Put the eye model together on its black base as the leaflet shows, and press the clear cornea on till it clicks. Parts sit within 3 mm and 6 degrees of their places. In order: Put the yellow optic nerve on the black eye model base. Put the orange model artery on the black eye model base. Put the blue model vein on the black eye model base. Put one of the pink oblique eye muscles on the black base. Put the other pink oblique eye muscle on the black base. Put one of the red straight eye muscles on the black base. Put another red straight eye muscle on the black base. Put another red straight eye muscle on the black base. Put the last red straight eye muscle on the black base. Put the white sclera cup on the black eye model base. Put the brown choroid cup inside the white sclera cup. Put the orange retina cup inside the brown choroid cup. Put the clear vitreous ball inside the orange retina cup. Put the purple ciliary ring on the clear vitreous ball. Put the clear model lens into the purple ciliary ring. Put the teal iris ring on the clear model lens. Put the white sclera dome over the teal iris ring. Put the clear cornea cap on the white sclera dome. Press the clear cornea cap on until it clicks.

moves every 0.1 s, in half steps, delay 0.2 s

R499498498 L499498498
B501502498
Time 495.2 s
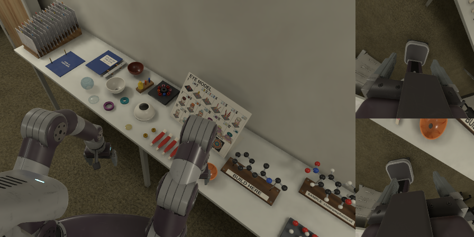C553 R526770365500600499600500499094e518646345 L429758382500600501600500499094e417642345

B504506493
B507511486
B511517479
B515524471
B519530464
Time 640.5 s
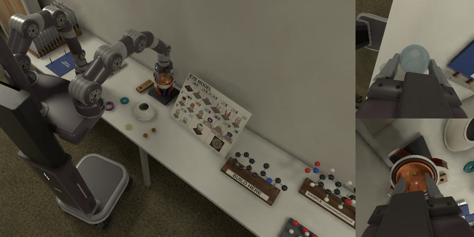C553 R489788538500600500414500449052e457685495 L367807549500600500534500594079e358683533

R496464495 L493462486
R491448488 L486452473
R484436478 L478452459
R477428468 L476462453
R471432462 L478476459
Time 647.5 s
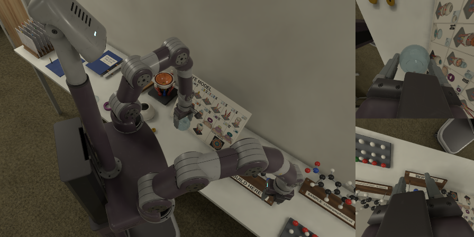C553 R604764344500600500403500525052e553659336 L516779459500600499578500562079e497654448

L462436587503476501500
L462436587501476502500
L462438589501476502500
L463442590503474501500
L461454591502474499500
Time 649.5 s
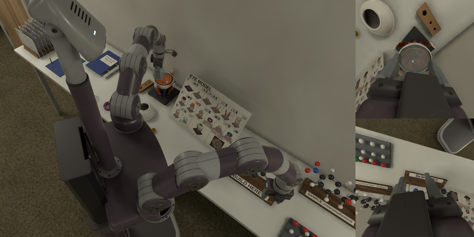C553 R604764344500600500403500525052e553659336 L483773539499600500512500599079e470674485

L499496498
hold
L499496496
L500494494
L500494494
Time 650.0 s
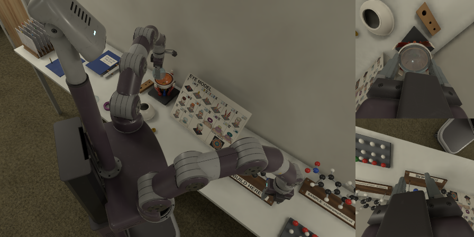C553 R604764344500600500403500525052e553659336 L483773540499600500512500599079e470674485

hold
hold
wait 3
L510498498
L521502499
L530512500
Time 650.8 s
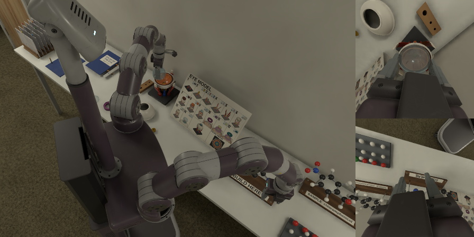C553 R604764344500600500403500525052e553659336 L483773539499600500512500599079e471674485

L532522501
L524530502
L511534500
L501530497
L499520496
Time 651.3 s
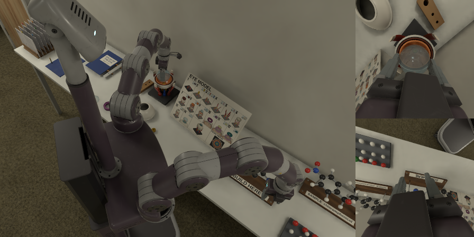C553 R604764344500600500403500525052e553659336 L490779540499600499512501599079e475681487

L499510496
L499504496
hold
hold
hold
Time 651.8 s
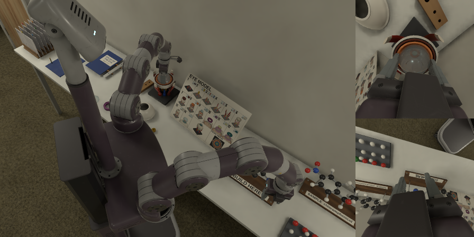C553 R604764344500600500403500525052e553659336 L490784540500600500512500599079e475684487

L497500499500500500511
hold
hold
hold
L499492496
L499484496
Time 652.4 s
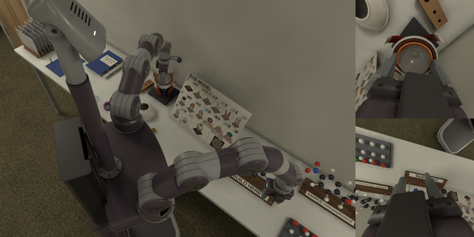C553 R604764344500600500403500525052e553659336 L490784540500600500512501599090e475684487

L499468496
L499452496
L489446493
L474450486500502500500
L452468479500502500497
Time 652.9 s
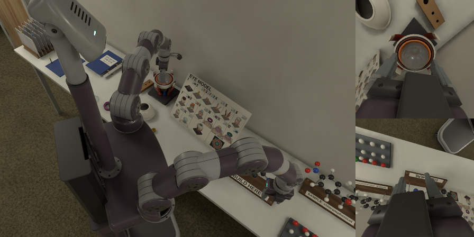C553 R604764344500600500403500525052e553659336 L489776540500600500512500599090e474677486

L431492470500504500500
L414514463498504501500
L406530460498504501500
L404538459500504500497
L406542458500504500500
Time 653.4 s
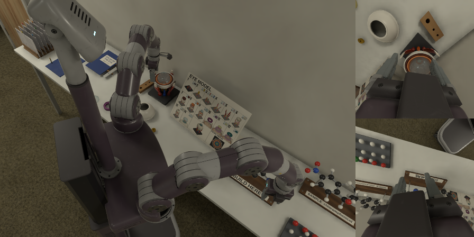C553 R604764344500600500403500525052e553659336 L471775533500600500515500599087e464669483

L406544460500506500500
L406546458
L406546460500504500496
L406546460500504500500
L404546461501506502500
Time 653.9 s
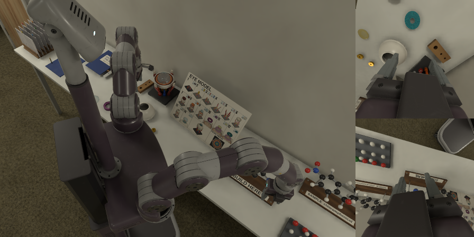C553 R604764344500600500403500525052e553659336 L446788523500600500519500598080e448673484

L404546459
L404544461500504500500
L404546461500504500500
L410544463501504502500
L419538466501504502500
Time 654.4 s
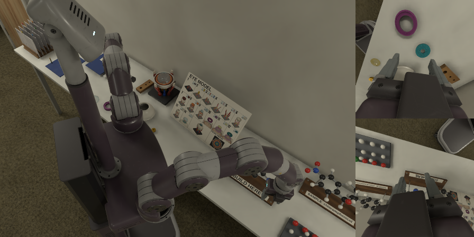C553 R604764344500600500403500525052e553660336 L420801513501600500523500597080e430682482

L437528474501504502500
L457520482
L475510490
hold
hold
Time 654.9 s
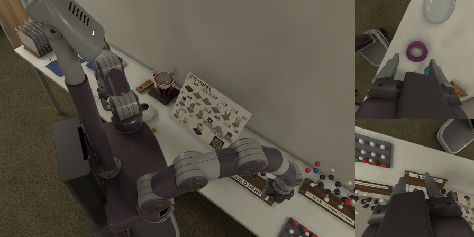C553 R603764344500600500403500525052e553660336 L406808507500600500526500597080e420689479

hold
hold
hold
L500498500
hold
hold
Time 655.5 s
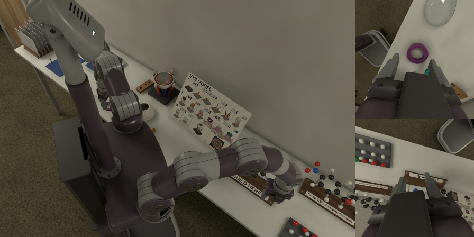C553 R603764344500600500403500525052e553660336 L406808508499600500526500597080e420689479

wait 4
L498502501
L497508503
L496518506
L494526507
L495530504
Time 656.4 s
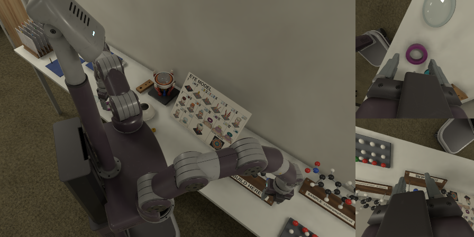C553 R604764344500600500403500525052e553660336 L405810509499600500526500597080e420691480

L498526501
L499516498
L499508498500500500478
L499504498
hold
